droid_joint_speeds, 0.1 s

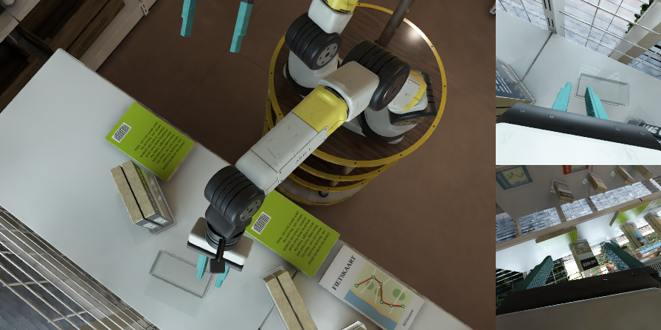R joints 17 -39 -15 114 26 64 138, 354 -281 183, 77 25 -58, -15 97 21, 110. L joints -47 35 -43 61 0 63 25, 748 -5 78, 53 11 -84, 20 -98 0, 30. Camera 680 49 939, -19 -14 -97, -57 82 -1

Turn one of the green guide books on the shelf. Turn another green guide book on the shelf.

[0.00, 0.01, 0.00, 0.00, 0.00, 0.00, 0.00, 0.00, 0.00, -0.01, 0.00, -0.04, -0.01, 0.05, 0.00, 0.72]
